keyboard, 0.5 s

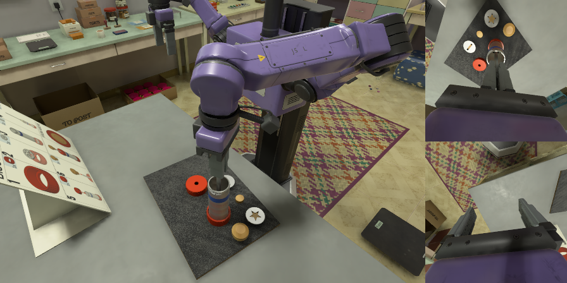R -170 301 856, 0 100 0, 52 0 -85, 94. L 9 371 337, 0 100 0, -40 0 -92, 9. Base. Camera 561, -1 66 75, 100 1 0

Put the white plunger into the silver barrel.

L> f4 s1 z25
